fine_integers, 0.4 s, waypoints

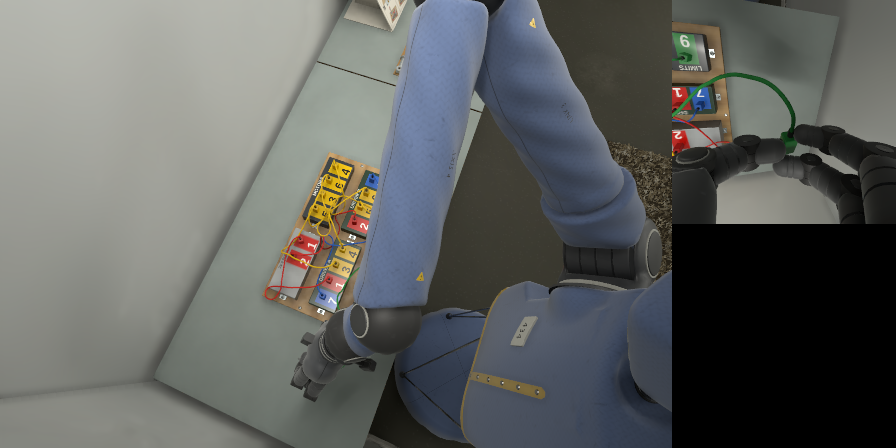R 517 160 1154, 24 26 -94, -3 97 26, 0, tips 0 -10 157, 15 19 165, -15 0 156. Base. Camera 434 118 2005, 17 -28 -95, -92 -39 -5
51737,15989,115365,79,28737,3847,0,0,-981,15718,1517,1886,16457,-1517,1,15607,0,0,0

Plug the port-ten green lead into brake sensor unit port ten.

51158,13449,117528,1581,29383,3736,0,0,562,14661,1517,-569,14976,-1517,-574,15237,5,0,-4
